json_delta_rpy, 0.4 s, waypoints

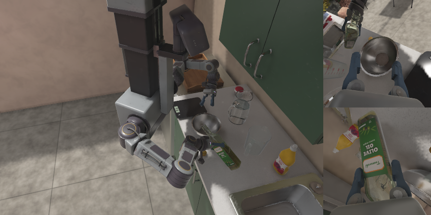R 371 67 120, 69 56 -45, -59 8 -80, 62. L 229 297 178, 11 -81 -57, -79 28 -55, 72. Base. Camera 439 -660 1101, -34 62 -71, 89 46 -3

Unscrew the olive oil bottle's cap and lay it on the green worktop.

{"right": {"position": {"x": 56.0, "y": -3.6, "z": 31.6}, "rotation": {"roll": 5.6, "pitch": 23.7, "yaw": -11.9}, "grip": 0.76}, "left": {"position": {"x": -0.1, "y": 0.0, "z": 0.0}}, "base": {"forward": -0.2, "left": 0.0, "turn_left": 0.0}}
